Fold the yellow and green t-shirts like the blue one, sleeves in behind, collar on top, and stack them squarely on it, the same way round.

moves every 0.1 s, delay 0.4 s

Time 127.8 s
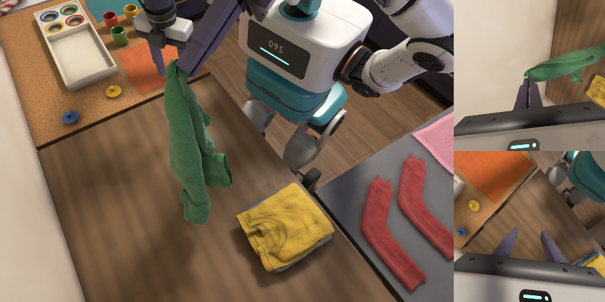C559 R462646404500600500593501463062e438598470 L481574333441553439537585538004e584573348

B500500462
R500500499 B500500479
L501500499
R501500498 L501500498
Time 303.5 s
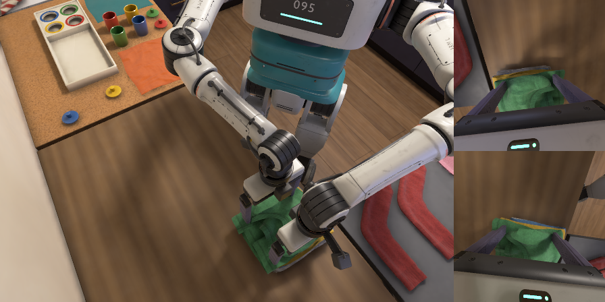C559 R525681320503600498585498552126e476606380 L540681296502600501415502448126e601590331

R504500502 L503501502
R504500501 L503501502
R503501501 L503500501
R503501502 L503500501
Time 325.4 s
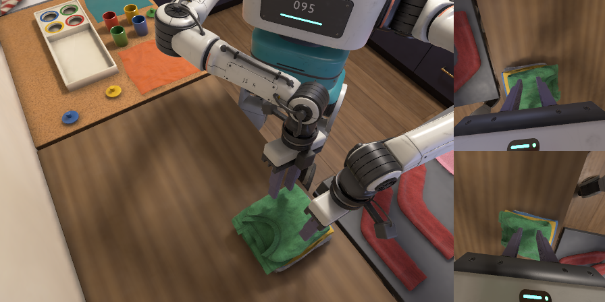C559 R532666325493597479585517550038e475593381 L548666300485599491416483448038e624580335

R504503502499500500500 L504502502e504497502
L501500501500500500500
hold
hold
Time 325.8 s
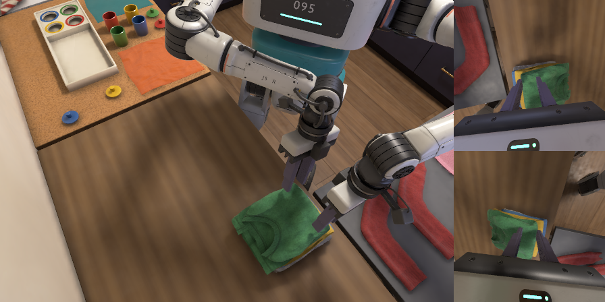C559 R541669330491596475584520550038e479594379 L556669305482598489417479448038e635582337

R500503500 L500504499
R500506500 L500507500
R500511500 L501511500
R500515500 L501513500
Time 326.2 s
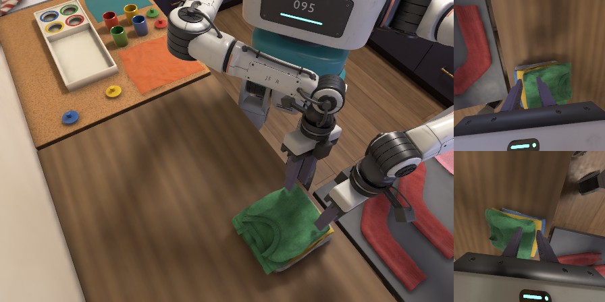C559 R542670330491596474584521549038e480594379 L557670306482598489417479448038e636581338

R500516501 L501515500
R501515501 L500515500
R501511500 L500510501
R500507500 L500506501
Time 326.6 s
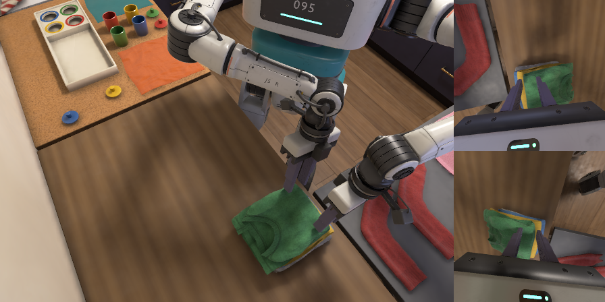C559 R542673330491596474584521549038e480596379 L557673306482598489417479448038e635582337

hold
hold
R500500500500500500492 L500500500500500500493
hold
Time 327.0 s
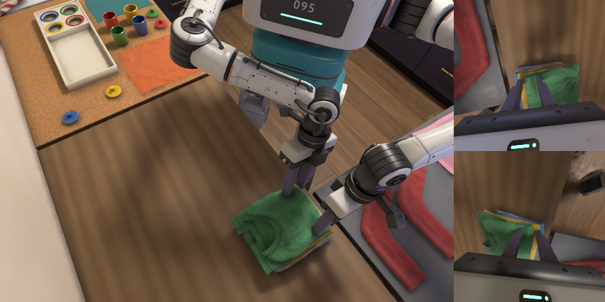C559 R542679331491596474584521549038e481599378 L557678306482598489417479448038e635585336

hold
hold
hold
hold
R500500499501500500493 L500500499500500500493
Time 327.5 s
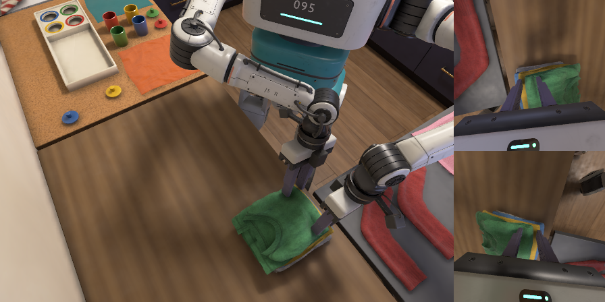C559 R542680331491596474584521549038e481600378 L557679306482598489417479448038e635585336

R499500499 L499500499
R498500499500500500494 L498500499500500500493
hold
R498500499500500500493 L498500499500500500494
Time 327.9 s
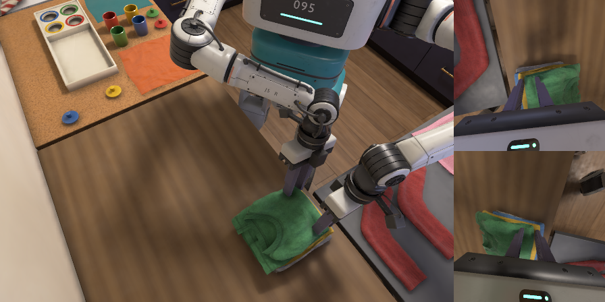C559 R542680331491596474584521549023e481600378 L557679306482598489417479448024e635585336

R498500499
R498500498500500500496 L498501499500501500495
R498501498 L498501499
R498501499 L498500499
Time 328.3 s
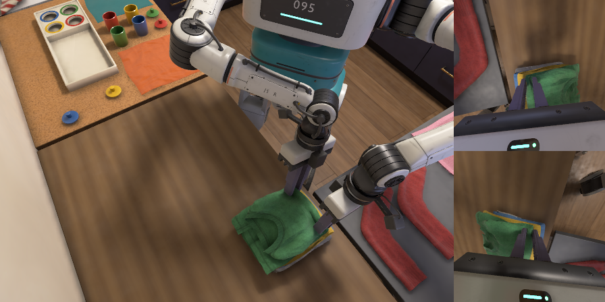C559 R541680330491596475584521550011e480600378 L557679306482598489417479448012e634585336

R498501499 L499500498
R498500499 L499501498
L499501499
hold
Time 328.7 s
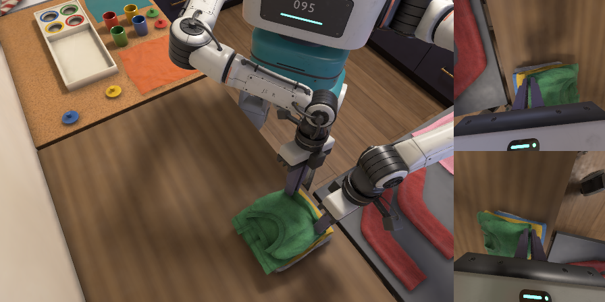C559 R540680330491596475584521550008e480600379 L556679305482598489416479449008e633585336

hold
hold
hold
hold
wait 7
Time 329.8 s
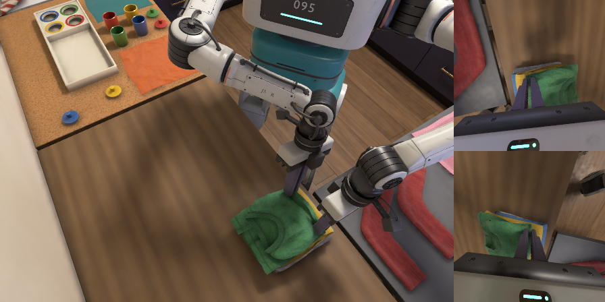C559 R540679329491596475584521550008e479600379 L555679305482598489416479449008e633585336

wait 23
R500500500 L500499500
R500498500 L500497500
R500496500 L500496500
R500494500 L501495500
R502494501 L502494501
R503494502 L502493502
R504495502 L503495502
R505496503 L505496503
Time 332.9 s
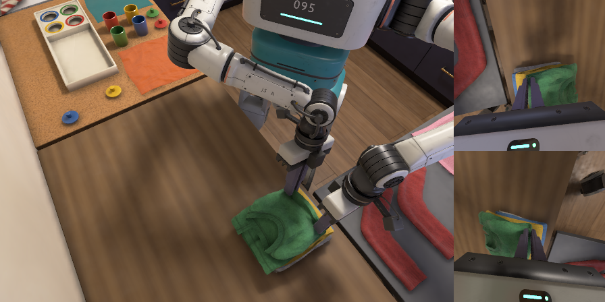C559 R540678329491596475584521550008e479599379 L555678305482598489416479449008e633585336

R506498503 L506498503
R506499504 L506499503
R506499504 L505500504
R506499503 L505500504
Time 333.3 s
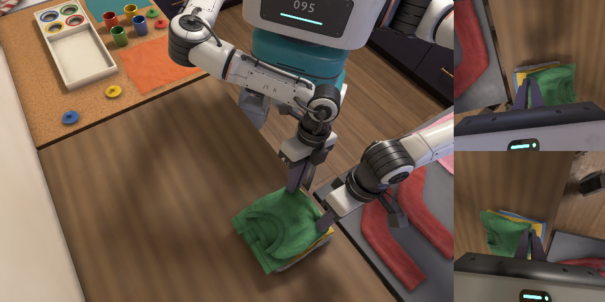C559 R541676330491596475584521550008e480598379 L557675306482598489417479449008e635584337

R505500503 L505500503
R504501503e502497500 L505500502
R503501502 L503500502e505505501
R502500501 L502500501e504507500
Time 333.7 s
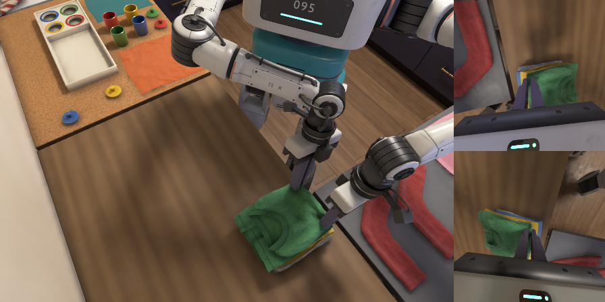C559 R544675332491596475584521550008e481598378 L559675307482598489416479449008e638584338

hold
hold
hold
R501500501 L501500501
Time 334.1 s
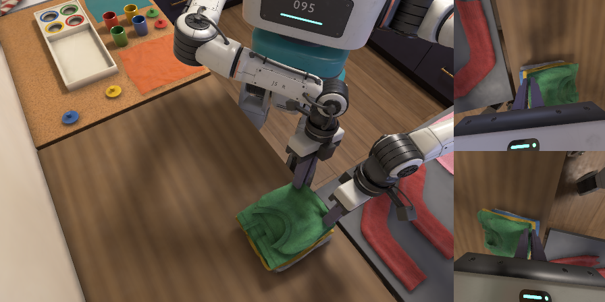C559 R545675333491596475584521550008e483597378 L561675308482598489416479449008e640584339

R502500501 L502501501
R503502502 L503502502
R503504502 L503504502
R502505501500500499500 L502505501500500499500
R501505500 L501505501501500499500
R500504500501500499500 L500504500501500499500
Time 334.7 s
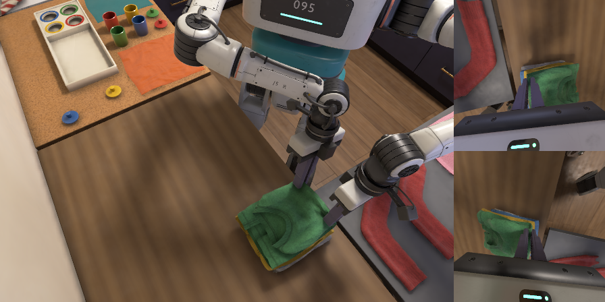C559 R546675333491596475584521550008e483597378 L561675308482598489417479449008e641585339

R500503501501500499507 L500502500500500499507
R500502500501500498500 L500501500501500498500
R499501499501499498514 L499501499502500498514
R498500499502499498500 L497501498501500498500
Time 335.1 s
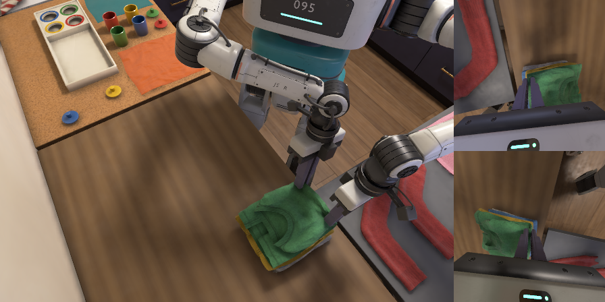C559 R547677334492596475585520550008e484598378 L562677309483598490416480449008e641586339

R497500498502500497507 L497500499501500497507
R497500498501500497500 L497500499502499497500
R497501498501500497507 L497501498502500497506
R497501498502500497500 L497501498502500497500
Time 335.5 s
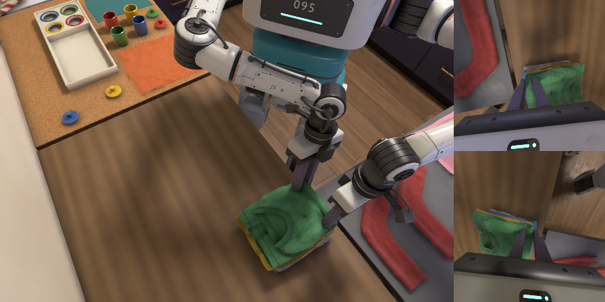C559 R547678333494597476585517550022e482599378 L562677309485599491416483449022e639586338

R496500498502500498506 L498500498501500498507
R497500499502500498500 L497500498501500498500
R498501499502500497500 L497500499502500498500
R498501498 L498500499501500498500
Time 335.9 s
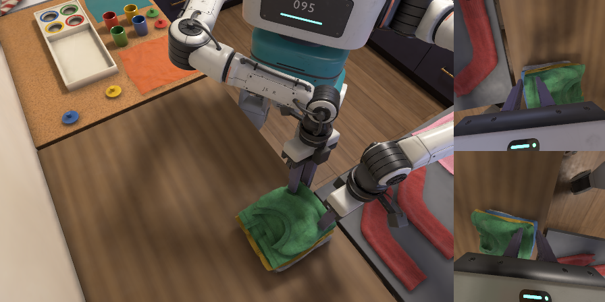C559 R546678333499598478585512551036e479601379 L561678308490599494415488448035e634586336

R499499499500500500503 L499500499500500499503
R501495500 L500496500
R500490500 L501491500
R499484500 L500484500
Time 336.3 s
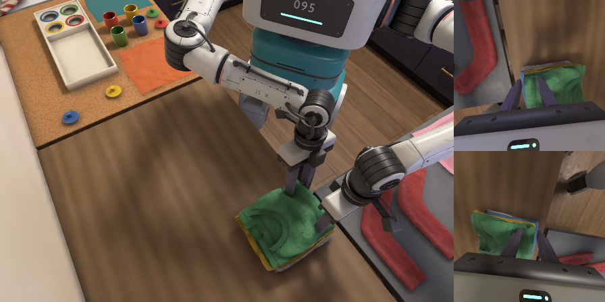C559 R544678332503598482586507551041e477602379 L560678308493600496415492448042e631585335

R499480500 L499479500
R499477499500499499500 L498477499
R497478498501499499500 L498478498501500499500
R497484498501500499500e497489502 L497484498
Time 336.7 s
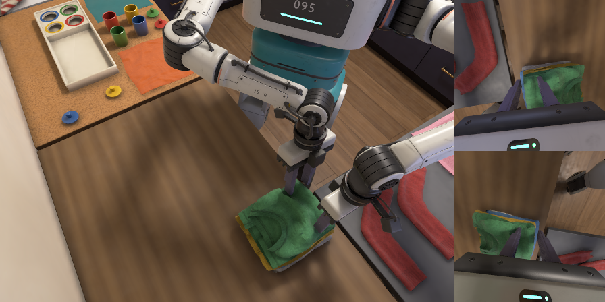C559 R544676332503598482586507551044e476601379 L560676307494600496415493448045e630585335

R498491499 L498491498
L499496499500500499500
hold
hold
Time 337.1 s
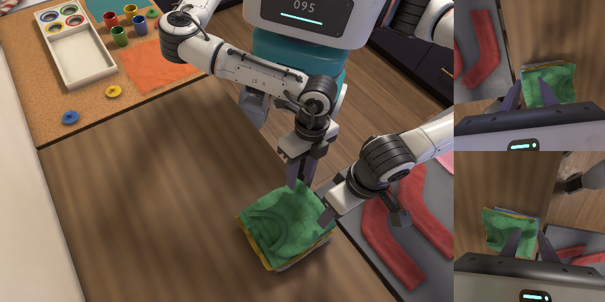C559 R543667331504598482585506552044e475597380 L559666307494600497415494448045e630581336

hold
R499493501501500500508 L501494501500500500508
R498484502502501500522 L501485501500501500522
R495473505502502500500 L502474503501503499500
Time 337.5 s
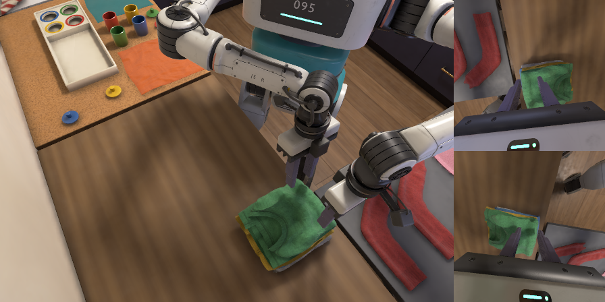C559 R543664331504598483585505552044e475595380 L558664307496600497415495448045e629580336

R493467510503502500532 L504468505501504499531
R489466514505504501500 L507467508500505499500e506485508
R486469518505505501506 L510469510500506498515e508485509
R482472521505506501500 L512473513501507498500
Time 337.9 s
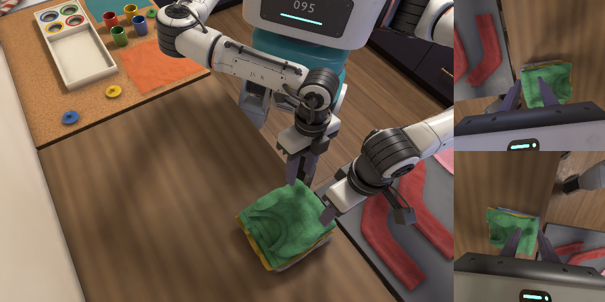C559 R543661332504599484586505551044e475593380 L558661307496600497415495448045e630579336

R480476524505507501504 L513477515501508499505
R479480526504508500500 L515481517501508499500
R477484527504509500503e477490514 L517483518501508499500
R475487529504510501500e477489516 L517487519501508499500
